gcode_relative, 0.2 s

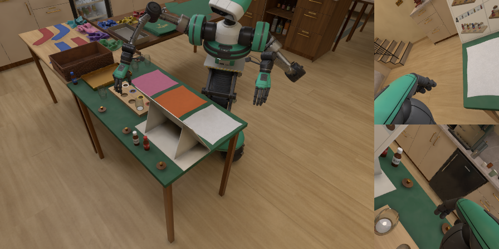R 562 -511 969, 1 0 -100, 98 -21 1, 79, tips 15 -1 124, 24 94 125, 6 94 125, -10 40 66, -22 39 60. L 461 241 993, 0 0 -100, -100 0 0, 96, tips 15 12 123, 21 -106 124, 4 -106 125, -12 -107 122, -28 -104 102. Base. Camera 1596 145 1792, -70 -18 -69, -27 96 2

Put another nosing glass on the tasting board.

T1 G91 G1 X-8.3 Y-40.8 Z0.0 A0.0 B0.2 C-2.4 S79.0
